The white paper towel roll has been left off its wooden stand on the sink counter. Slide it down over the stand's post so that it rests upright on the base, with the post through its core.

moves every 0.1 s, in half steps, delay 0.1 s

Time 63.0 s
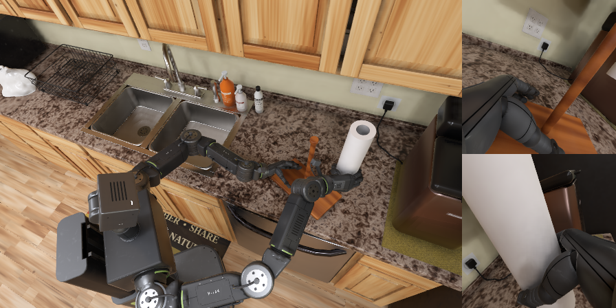C555 R569706373537548579592494460060t513502604i518575605m504574605r490575602l477570592e491709286 L529747393579541454449501414080t513510603i517413605m503410605r489409602l477412586e421736439

R429390481500488497500 L427460571511480509500e450462537
R437402481501488499500 L435464562510482508500
R453424486 L448472550507486507500
R465444491500494500500 L463480536504490504500
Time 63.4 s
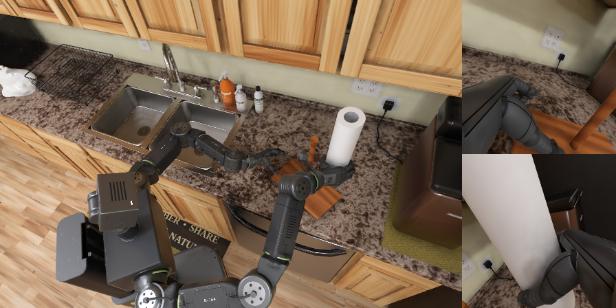C555 R558688369532547582594494467060t513502604i518575605m504574605r490575602l477570592e490702280 L518740405581547466459504409080t513510603i517413605m503410605r489409602l477412586e412730445

R479468495500496500500 L479488522503494503500
hold
hold
hold
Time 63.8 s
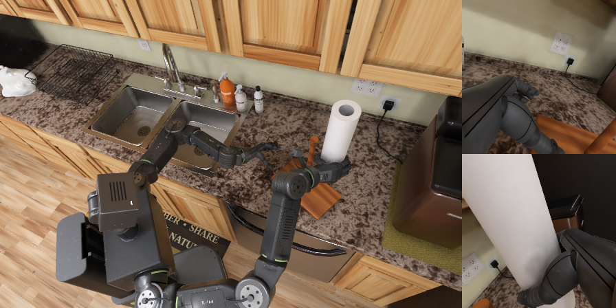C555 R554682368530547583595494469060t513502604i518575605m504574605r490575602l477570592e490700279 L514738409582549469462505408080t513510603i517413605m503410605r489409602l477412586e410729446

hold
hold
R497498503
hold
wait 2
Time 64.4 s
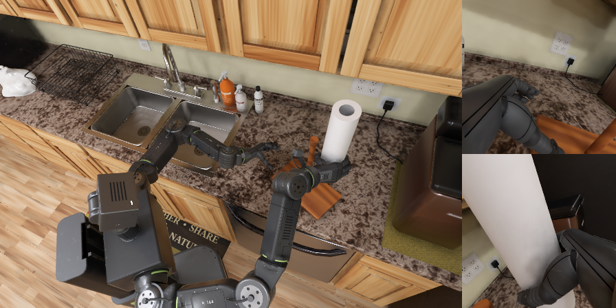C555 R555682368530547583595494469060t513502604i518575605m504574605r490575602l477570592e490700279 L514738409582549469462505408080t513510603i518412605m503410605r489409602l477412586e410729446

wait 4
R493484501
R490466501
R483438502
R477418505 L496498501
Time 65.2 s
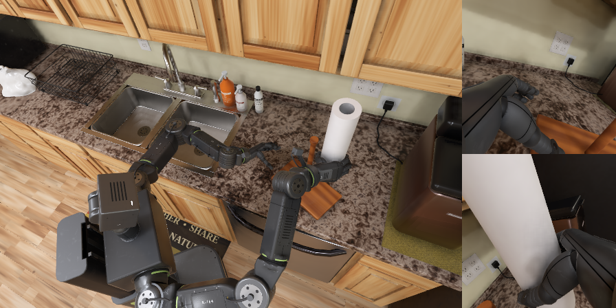C555 R554679368530547583595494469060t513502604i518575605m504574605r490575602l477570592e489697281 L514738409581549469462505408080t513510603i518412605m503410605r489409602l477412586e410729446

R471406521499500499500
R467410541
R465434569
R466464588
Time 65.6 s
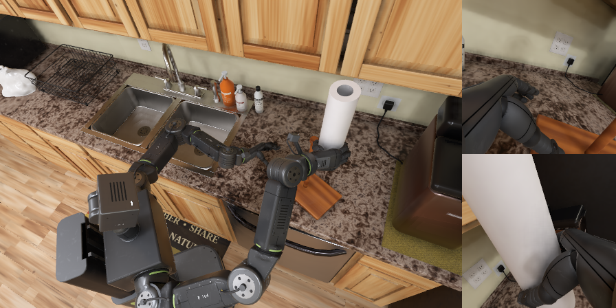C555 R550664373530548583595493469060t513502604i518575605m504574605r490575602l477570592e484688290 L514738409582549469462505408080t513511603i518412605m503410605r489409602l477412586e410729446

R472490588
R476506575
R483516550
R489522526
